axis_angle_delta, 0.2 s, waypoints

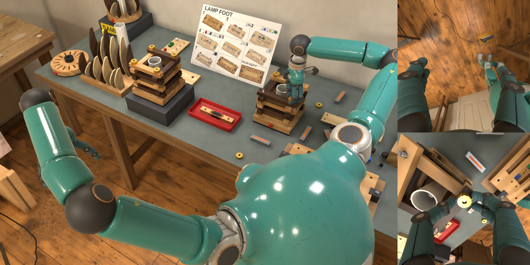R 401 -375 185, -1 0 -100, -92 40 1, 29, tips 0 -24 145, 12 22 146, -12 22 146. L 401 457 358, 0 -1 -100, 0 -100 1, 126, tips 0 75 145, 12 -74 147, -12 -74 147. Base. Camera -316 449 1112, 60 -34 -73, -53 -84 -5

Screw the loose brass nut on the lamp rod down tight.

right position: 0.0 0.0 0.0; rotation: 0.00 0.00 1.00 29.0; gripper: 0.3; thumb: 0.0 1.0 0.0; index: 0.0 -1.0 0.0; middle: 0.0 -1.0 0.0
left position: 0.0 0.0 0.0; rotation: 0.94 0.33 -0.11 0.4
base: 0.0 0.0 0.0
